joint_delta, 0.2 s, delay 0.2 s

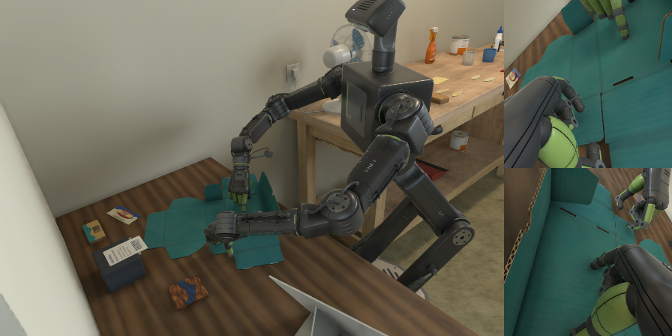R joints 60 33 -79 88 81 -48 -27, 480 -46 13, 1 1 -100, 28 96 1, 69, tips 15 -11 123, 15 103 125, 6 44 74, -10 40 66, -21 39 60. L joints 59 35 -70 60 108 -55 -66, 568 162 11, 3 -11 -99, -30 95 -12, 27, tips 16 -18 107, 16 -76 107, 6 -43 75, -10 -40 66, -22 -39 59. Torso joints 408. Base. Camera 520 1039 778, -6 -87 -49, -99 12 -10

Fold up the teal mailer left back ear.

R491489488479490500497485t500521504i501487503m500500501r500500500l500500500 L497493503484503497489501t501499500i500500500m500500500r500500500l500500500 B500500500
